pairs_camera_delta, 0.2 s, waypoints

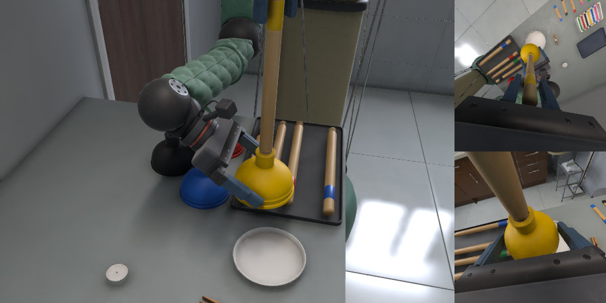R 59 45 742, 78 59 22, -23 59 -77, 106. L 64 -188 562, -1 79 61, -86 30 -40, 37. Camera 632, 0 -79 -61

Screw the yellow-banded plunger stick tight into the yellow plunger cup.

R: position x=+0 y=+0 z=+0 grip=-10 | L: position x=+1 y=+0 z=+1 rotation rx=+0.2 ry=-20.5 rz=-15.9
